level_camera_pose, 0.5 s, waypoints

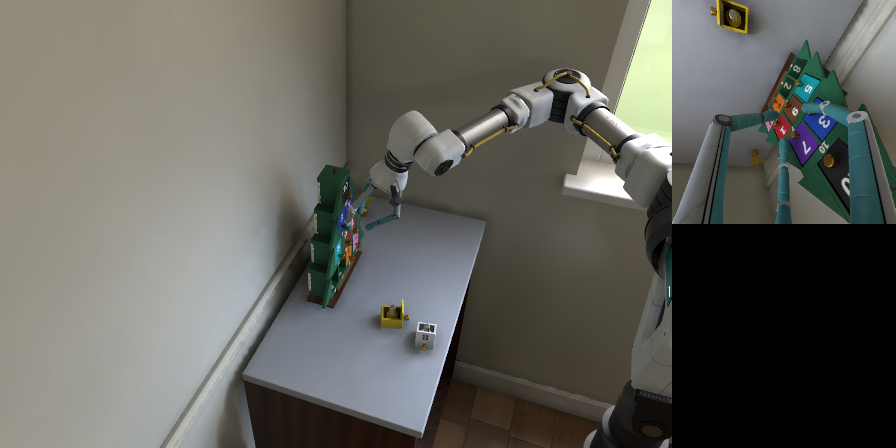R 54 930 1115, -34 93 14, -86 -37 36, 48, tips 0 -16 200, 33 19 200, -33 19 199. Base. Camera 1912, -1 64 77, 100 1 0
R513733529466593514414463536048t500500500i500500500m500500500 B500500500

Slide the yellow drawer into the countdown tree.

R527742515467594510410466526048t500500499i500501499
